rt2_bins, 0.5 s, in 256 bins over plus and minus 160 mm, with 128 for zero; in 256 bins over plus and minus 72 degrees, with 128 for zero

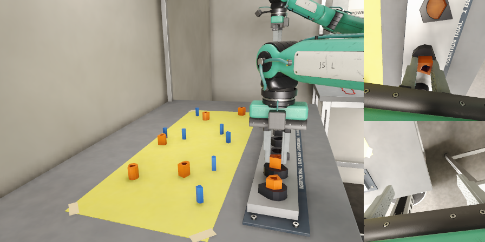R 480 -344 267, 0 0 -100, 0 -100 0, 110. L 375 429 63, 0 0 -100, -100 -8 0, 22. Base. Camera 309 1012 326, 43 -86 -29, -90 -43 -5

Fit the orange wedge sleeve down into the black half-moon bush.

0 128 128 128 128 128 128 0 128 128 123 128 128 128 180 128 128 128
